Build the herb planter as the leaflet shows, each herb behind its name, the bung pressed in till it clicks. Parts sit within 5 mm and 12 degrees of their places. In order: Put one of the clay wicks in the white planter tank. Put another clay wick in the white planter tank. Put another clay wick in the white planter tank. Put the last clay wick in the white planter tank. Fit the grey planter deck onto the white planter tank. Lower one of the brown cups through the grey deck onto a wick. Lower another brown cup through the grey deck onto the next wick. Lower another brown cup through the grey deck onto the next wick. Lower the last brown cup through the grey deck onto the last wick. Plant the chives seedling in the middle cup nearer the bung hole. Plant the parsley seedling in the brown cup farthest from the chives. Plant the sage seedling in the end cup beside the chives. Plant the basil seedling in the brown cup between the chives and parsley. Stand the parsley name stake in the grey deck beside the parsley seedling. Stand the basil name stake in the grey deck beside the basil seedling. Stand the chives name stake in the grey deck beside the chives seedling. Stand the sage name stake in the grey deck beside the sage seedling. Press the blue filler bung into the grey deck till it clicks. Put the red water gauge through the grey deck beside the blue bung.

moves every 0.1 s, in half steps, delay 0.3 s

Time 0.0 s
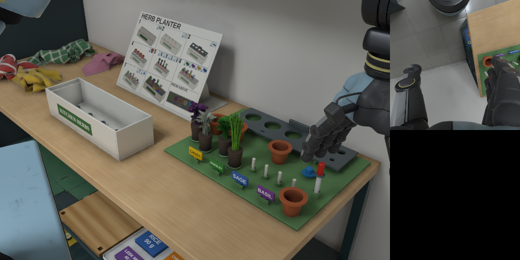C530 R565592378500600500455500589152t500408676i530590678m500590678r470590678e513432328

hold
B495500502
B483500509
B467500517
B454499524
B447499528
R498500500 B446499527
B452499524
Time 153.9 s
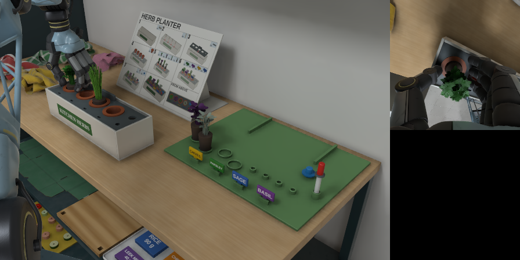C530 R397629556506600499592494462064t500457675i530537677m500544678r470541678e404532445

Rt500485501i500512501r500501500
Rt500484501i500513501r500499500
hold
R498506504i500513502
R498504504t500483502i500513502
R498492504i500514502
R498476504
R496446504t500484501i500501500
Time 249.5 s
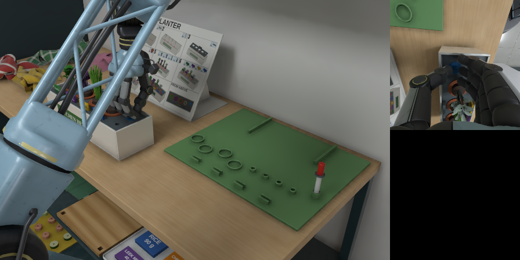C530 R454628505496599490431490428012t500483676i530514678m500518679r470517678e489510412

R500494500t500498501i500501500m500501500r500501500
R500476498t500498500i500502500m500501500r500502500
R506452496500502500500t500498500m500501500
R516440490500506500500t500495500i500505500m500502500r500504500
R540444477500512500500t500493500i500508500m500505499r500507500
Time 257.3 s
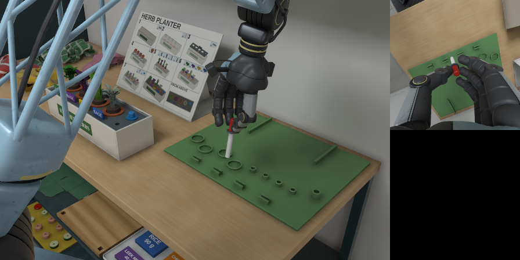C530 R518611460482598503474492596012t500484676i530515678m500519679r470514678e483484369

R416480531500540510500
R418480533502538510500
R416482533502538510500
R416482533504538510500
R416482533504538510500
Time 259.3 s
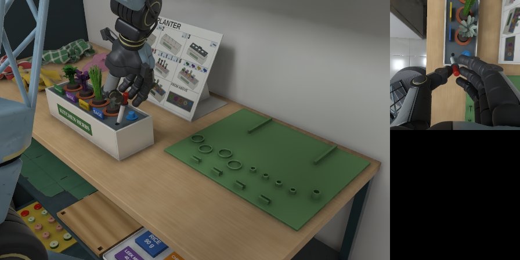C530 R453608486478592533571492570012t500484676i530515678m500519679r470514678e455475372

R480512514514504494500
R480514512
R488512506504502498500
R498512504
R498510500
R500510500
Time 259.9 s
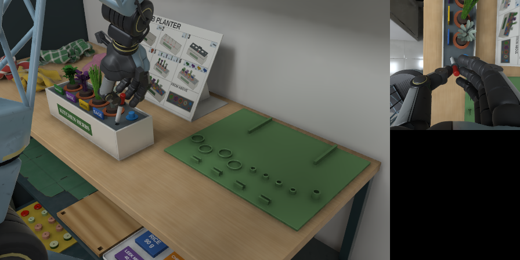C530 R450611488481590539572486568012t500484676i530515678m500519679r470514678e454475373

R500508498
R502506498
hold
R504500498
R504500496
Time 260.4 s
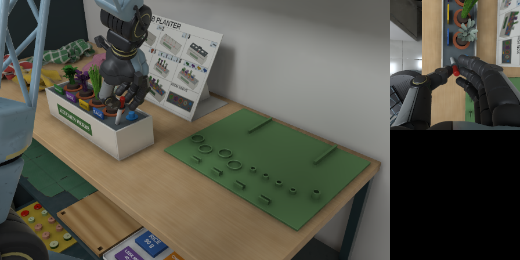C530 R450613488481590539572486568012t500484676i530515678m500519679r470514678e455475374

R504500494
Re508502498
R496500504492500494500
R490498512486500486500e478502522
R478496518482498480500e470504532
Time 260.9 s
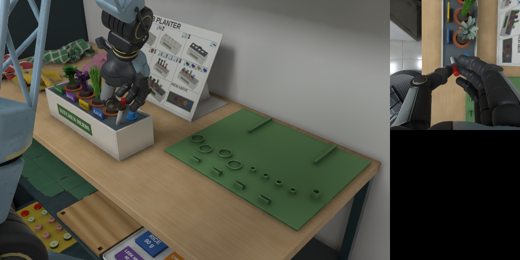C530 R451613487481590539572485568012t500484676i530515678m500519679r470514678e456475373

R476494520478500476500e471508540
R476496522476500476500e471512548
R476500524478500476500e471516554
R480504522482500478500e471516552
R484506518486502482500e471514546
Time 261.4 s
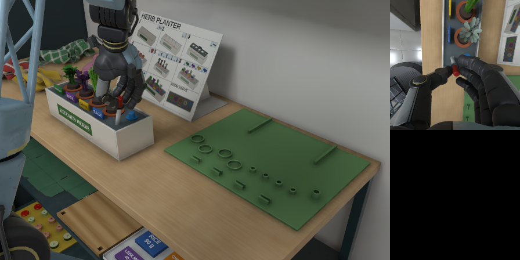C530 R447613491494596526570485570012t500484676i530515678m500519679r470514678e450477382

R488506510490502488500e478512532
Re488506514
hold
hold
R500504500
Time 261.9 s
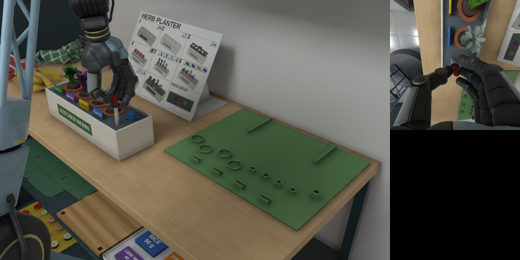C530 R443614495509599513568484572012t500484676i530515678m500519679r470514678e444480391

R500514500
R500526500
R500538500
R500544500
R500542500
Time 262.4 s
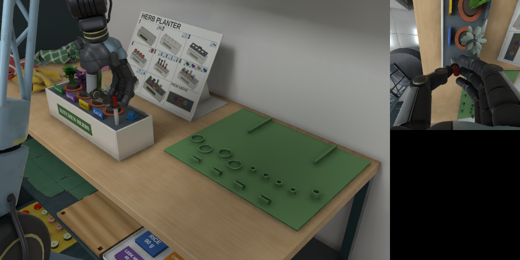C530 R443616495509599513568484572012t500484676i530515678m500519679r470514678e445481392

R500536500
R500524500
R500516498
R500510500
R500506500t500501500
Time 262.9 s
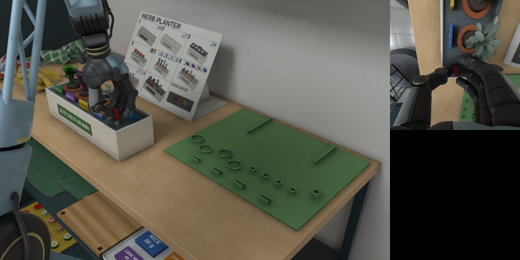C530 R443626495509599513568484572012t500484676i530515678m500519679r470514678e445484398

R500502500m500499500
Rt500499500m500501500
Ri500501500r500501500
R500500500t500499500i500502500m500501500r500502500
Rt500498500m500501500
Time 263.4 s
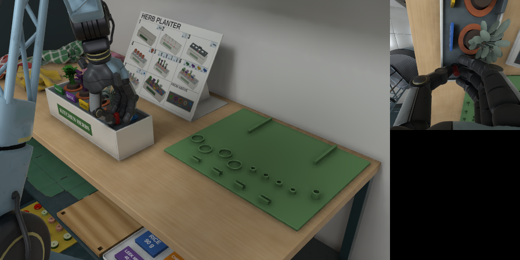C530 R443628495509599513568484572012t500483676i530515678m500519679r470514678e445484398

Rt500497500i500504500m500503500r500504500
Rt500494499i500505500m500504499r500506500
Rt500495500m500502499
Rm500500499
hold
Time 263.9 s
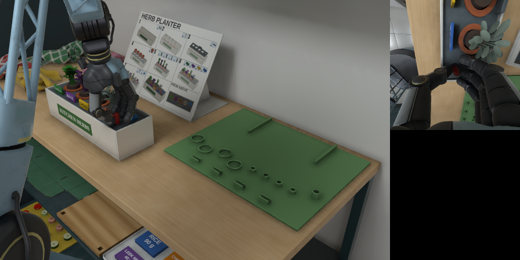C530 R443628495509599513568484572019t500480676i530519678m500522679r470518678e445484399

Rm500499500
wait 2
R500488500
R500474500
R500462500
R502454498t500498500i500502500m500501500r500502500
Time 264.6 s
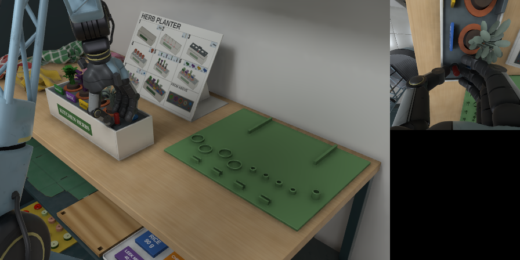C530 R443627495509599513568484572022t500477676i530521678m500522678r470521678e445484398

R504438490t500494500i500505500m500505500r500506500
R508420478498500500500t500491500i500509500m500508500r500509500
R510406466t500489500i500511500m500511500r500511500
R509402460t500490500i500510500m500510500r500510500
R507402456
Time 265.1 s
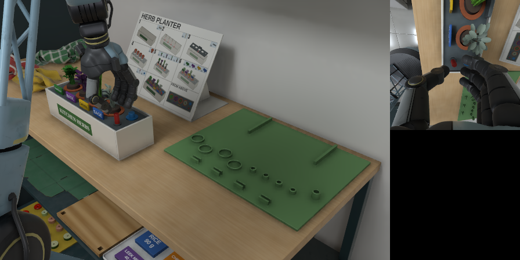C530 R444613493509599513568484572030t500472676i530526678m500526678r470526678e444479389

R505410456
R503440460
R500472464
R498504476
R500518488500500500500
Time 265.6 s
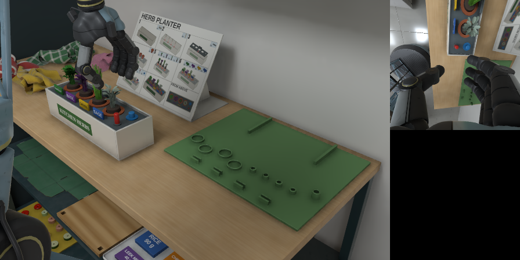C530 R445590481509599513568484572049t500463676i530535678m500535678r470536678e438472369

R500520496
R500514498
hold
hold
hold
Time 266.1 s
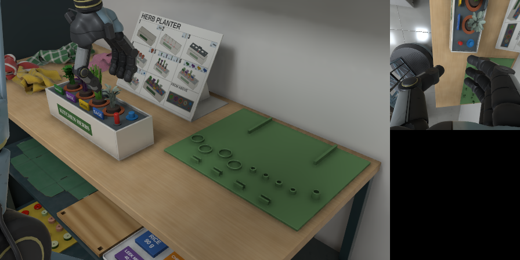C530 R445593478509599513568484572050t500463676i530535678m500535678r470536678e437471367

hold
hold
hold
hold
hold
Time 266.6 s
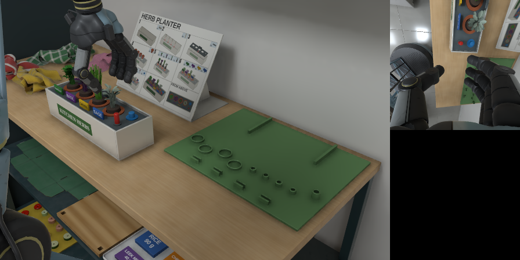C530 R445593479509599513568484572050t500463676i530535678m500535678r470536678e437471367

hold
hold
hold
hold
hold
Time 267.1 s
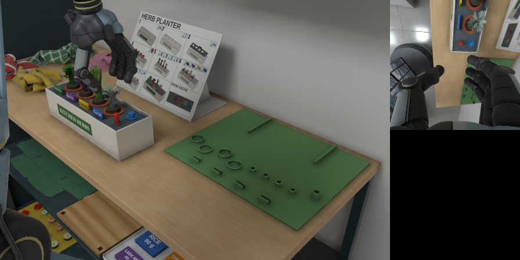C530 R445593479509599513568484572050t500463676i530535678m500535678r470536678e437471367

done
